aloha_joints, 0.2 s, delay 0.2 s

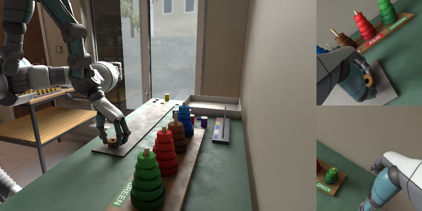R joints 136 46 -61 96 73 -101 44, 784 -230 1214, 0 0 -100, 100 0 0, 119, tips 21 -14 152, 30 130 154, 6 130 155. L joints 124 58 -86 134 56 -81 75, 639 153 883, 0 -1 -100, -100 5 0, 38, tips 22 -27 153, 30 -85 155, 6 -87 155. Torso joints 286. Base. Camera 1054 -468 1246, -32 90 -29, 94 33 -1
[2.163, 1.016, -1.499, 2.335, 0.969, -1.421, 1.303, 0.32, 0.022, -0.027, 0.153, 0.030, -0.085, 0.155, 0.006, -0.087, 0.155, 2.382, 0.795, -1.062, 1.681, 1.269, -1.765, 0.775, 1.00, 0.021, -0.014, 0.152, 0.030, 0.130, 0.154, 0.006, 0.130, 0.155, 0.286, 0.000, 0.000, 0.000]

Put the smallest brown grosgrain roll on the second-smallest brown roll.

[2.228, 1.003, -1.485, 2.281, 1.048, -1.425, 1.255, 0.18, 0.023, -0.044, 0.149, 0.030, -0.074, 0.152, 0.006, -0.079, 0.152, 2.382, 0.795, -1.062, 1.680, 1.269, -1.765, 0.775, 1.00, 0.021, -0.014, 0.152, 0.030, 0.130, 0.154, 0.006, 0.130, 0.155, 0.285, 0.000, 0.000, 0.000]
